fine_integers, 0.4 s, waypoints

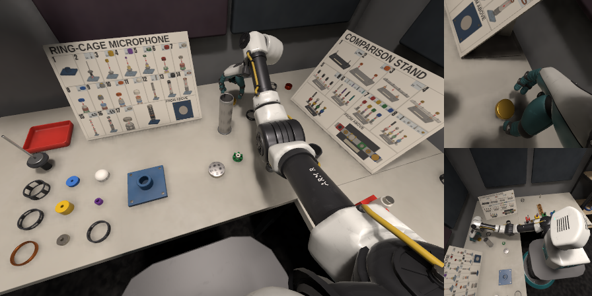R 696 -272 62, 0 0 -100, 76 65 0, 60, tips 15 9 124, 24 84 125, 6 84 125, -10 40 65, -21 39 59. Base. Head -18 48. Camera 122 -28 542, 55 -20 -81, -31 -95 3
69631,-27201,6244,13198,28503,-7,6013,1487,908,12442,2354,8395,12543,614,8447,12540,-979,3986,6546,-2125,3879,5931,0,0,0,-3147,8388

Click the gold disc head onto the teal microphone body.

69380,-27255,2613,13265,28460,-5,6064,1492,916,12444,2351,8405,12544,612,8485,12537,-983,3990,6501,-2099,3893,5853,12,0,0,-3140,8387
